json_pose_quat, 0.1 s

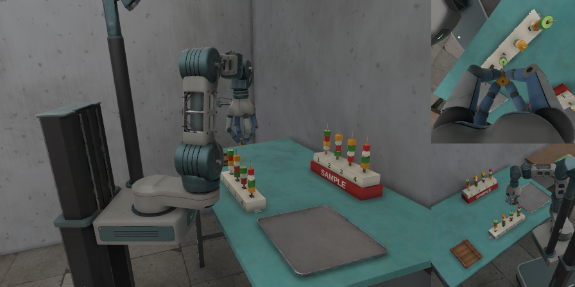R 344 271 252, 0 0 -100, 94 35 0, 18, tips 0 -18 157, 19 0 156, 0 19 157, -20 0 156. Base. Camera 354 -828 574, -10 95 -29, 99 9 -6
{"arm": {"position": [0.344, 0.271, 0.252], "rotation": [0.000, -0.569, -0.822, 0.001], "gripper": 0.018, "thumb": [0.000, -0.018, 0.157], "index": [0.019, 0.000, 0.156], "middle": [0.000, 0.019, 0.157], "ring": [-0.020, 0.000, 0.156]}, "base": [0.000, 0.000, 0.000]}

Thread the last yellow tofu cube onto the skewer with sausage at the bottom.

{"arm": {"position": [0.344, 0.271, 0.232], "gripper": 0.003, "thumb": [0.000, -0.015, 0.156], "index": [0.015, 0.000, 0.154], "middle": [0.000, 0.014, 0.155], "ring": [-0.016, 0.000, 0.154]}}
